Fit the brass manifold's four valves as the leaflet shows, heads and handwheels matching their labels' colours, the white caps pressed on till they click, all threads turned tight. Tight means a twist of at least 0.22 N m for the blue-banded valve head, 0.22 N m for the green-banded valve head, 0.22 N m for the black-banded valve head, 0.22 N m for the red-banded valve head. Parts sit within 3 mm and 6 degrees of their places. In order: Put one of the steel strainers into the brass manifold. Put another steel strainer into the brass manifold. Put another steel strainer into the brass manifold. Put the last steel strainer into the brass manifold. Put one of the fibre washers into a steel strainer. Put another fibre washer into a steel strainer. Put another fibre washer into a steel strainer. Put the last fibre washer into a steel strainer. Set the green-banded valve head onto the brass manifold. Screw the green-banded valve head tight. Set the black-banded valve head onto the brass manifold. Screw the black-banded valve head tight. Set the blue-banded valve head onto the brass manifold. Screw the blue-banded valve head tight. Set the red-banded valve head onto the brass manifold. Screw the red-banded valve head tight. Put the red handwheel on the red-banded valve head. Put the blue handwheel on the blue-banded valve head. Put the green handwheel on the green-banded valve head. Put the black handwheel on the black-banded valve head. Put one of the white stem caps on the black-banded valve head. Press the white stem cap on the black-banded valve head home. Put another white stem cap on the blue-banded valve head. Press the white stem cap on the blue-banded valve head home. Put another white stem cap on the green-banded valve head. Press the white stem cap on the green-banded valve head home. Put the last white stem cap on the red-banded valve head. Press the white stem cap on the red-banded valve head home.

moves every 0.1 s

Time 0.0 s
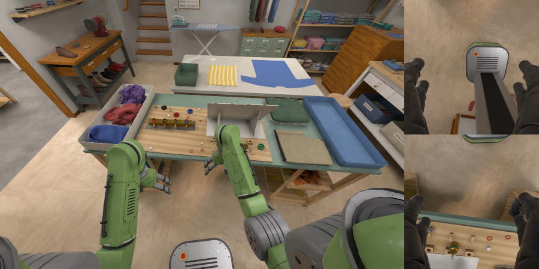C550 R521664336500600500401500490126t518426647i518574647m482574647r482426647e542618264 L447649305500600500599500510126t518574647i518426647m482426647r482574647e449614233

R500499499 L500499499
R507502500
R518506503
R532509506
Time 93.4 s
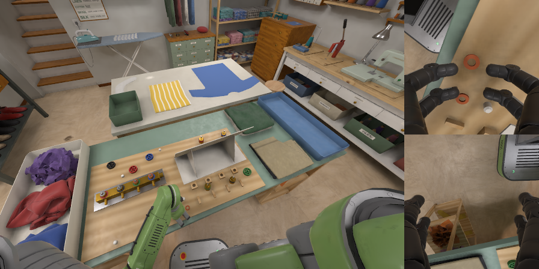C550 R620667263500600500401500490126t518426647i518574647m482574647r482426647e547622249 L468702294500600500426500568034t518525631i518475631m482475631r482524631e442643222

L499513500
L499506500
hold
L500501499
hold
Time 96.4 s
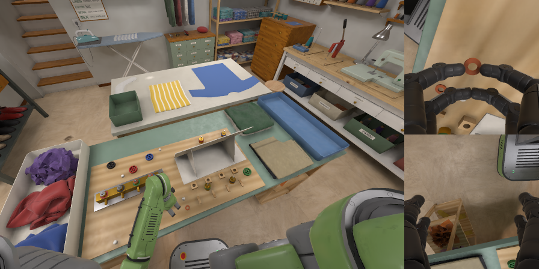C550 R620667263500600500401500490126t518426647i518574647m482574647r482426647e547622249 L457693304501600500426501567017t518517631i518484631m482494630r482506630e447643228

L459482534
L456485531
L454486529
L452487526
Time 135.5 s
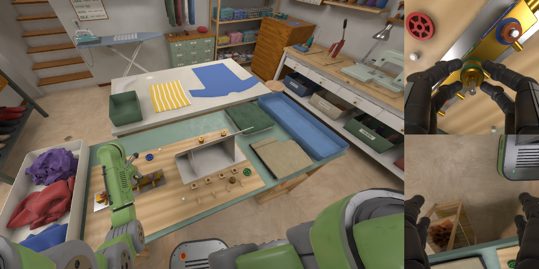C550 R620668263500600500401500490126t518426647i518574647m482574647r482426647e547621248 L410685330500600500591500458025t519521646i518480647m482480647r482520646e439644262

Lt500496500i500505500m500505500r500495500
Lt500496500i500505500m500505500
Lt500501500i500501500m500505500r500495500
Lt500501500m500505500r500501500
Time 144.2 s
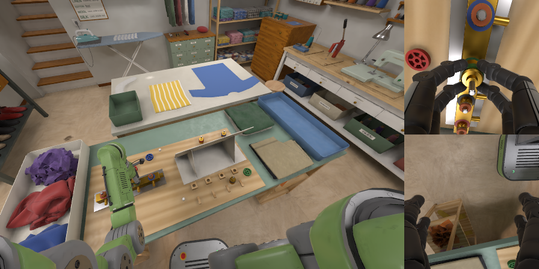C550 R620668263500600500401500490126t518426647i518574647m482574647r482426647e547621248 L410685329500600500541500409011t519514646i518487646m482486646r482515646e439643261

L500499499500559500500t499491497i500515494m500514494r500486494
L500499499500558500500t499490496i500516493m500515494r500485494
L500499499500559500500
L500499499500559500500
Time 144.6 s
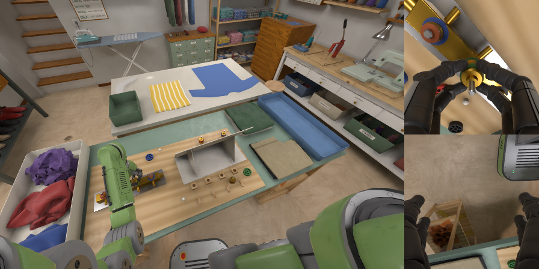C550 R620668263500600500401500490126t518426647i518574647m482574647r482426647e547621248 L410685329500600500455500411010t519513646i518487646m482487646r482514646e439642261

L500499499500559500500
L499499499500558500500
L499499499500559500500
L499499499500559500500
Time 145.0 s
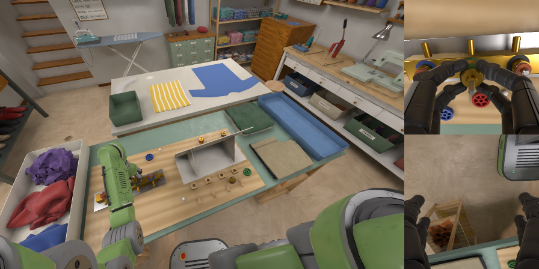C550 R620668263500600500401500490126t518426647i518574647m482574647r482426647e546621249 L410685329500600500402500479010t519513646i518487646m482487646r482514646e439640261

L499499499500559500500
L499499499500558500500
L500499499500558500500
L500498499501559500500
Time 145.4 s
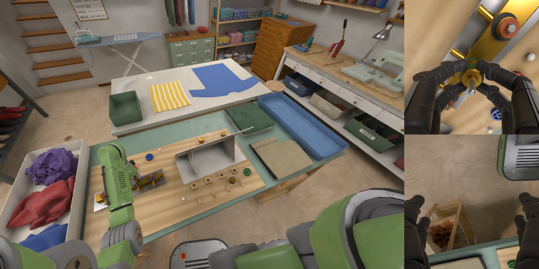C550 R620668263500600500401500490126t518426647i518574647m482574647r482426647e547621248 L410685329500600499422501562010t519513646i518487646m482486646r482514646e439638260

L500498499501559500500
L499499499500559500500
L500499499500559500500
L500498499501559500500
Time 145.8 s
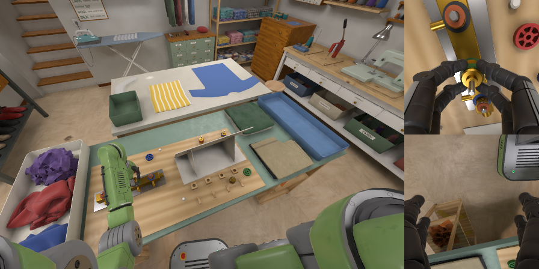C550 R620668263500600500401500490126t518426647i518574647m482574647r482426647e547621248 L410685329500600500500500600010t519513646i518487646m482487646r482514646e439636260

L500498499501558500500
L500499499500558500500
L500499499500558500500
L500498499500559500500
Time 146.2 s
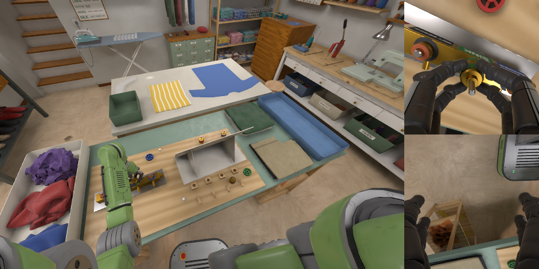C550 R620668263500600500401500490126t518426647i518574647m482574647r482426647e547621249 L410685329500600499577500564010t519513646i518487646m482487646r482514646e440633259

L500498499500559500500
L500499499501554500500
L500498499501534500500
L500498499500512500500
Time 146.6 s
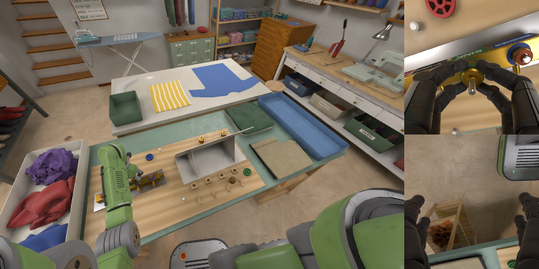C550 R620668263500600500401500490126t518426647i518574647m482574647r482426647e547621249 L410685329500600500600500506010t519513646i518487646m482487646r482514646e440631259

Lt499493497i500513494m500512495r500488495
L500498499500500500500t499494498i500510496m500509496r500491496
hold
Lt499494498
Lt499498499i500505498m500504498r500495498
Lt499505500i500496500m500496500r500503500
L500499499500499500500t499510501i500489501m500490501r500509501
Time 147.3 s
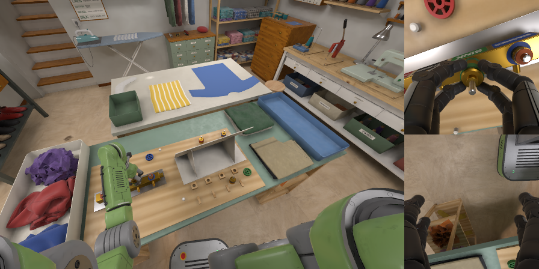C550 R620668263500600500401500490126t518426647i518574647m482574647r482426647e547621248 L410685329500600500600500506016t519517646i518485646m482484646r482517646e440631259

Lt500510501i500489501m500490501r500510501
Lt500507500i500491500m500492500r500509500
L501500499500496500500t500502500i500496500m500496500r500504500
L500500499500475500500m500499500r500501500
